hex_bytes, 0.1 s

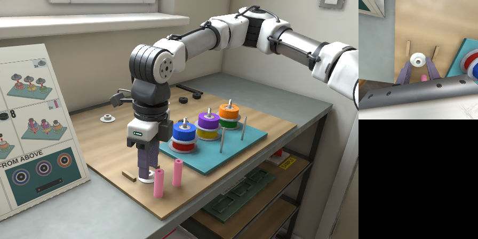R -40 366 552, 0 100 0, 31 0 95, 38. Base. Camera 404, 3 41 91, 100 -7 0

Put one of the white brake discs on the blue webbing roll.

800801826800800800E4D800800800
